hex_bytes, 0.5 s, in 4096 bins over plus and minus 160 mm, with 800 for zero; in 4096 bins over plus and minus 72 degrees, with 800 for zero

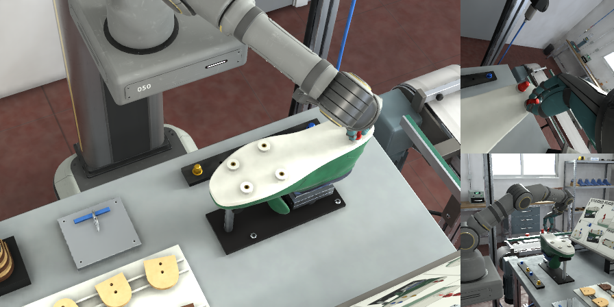R 264 1019 784, 0 100 0, 66 0 75, 8, tips 13 29 105, 20 49 105, 5 51 105. Base. Camera 1223, 4 81 58, 100 -5 0

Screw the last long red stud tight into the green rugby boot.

80880D7F6801804D1BFFF8047E280C800800800800800800800800800
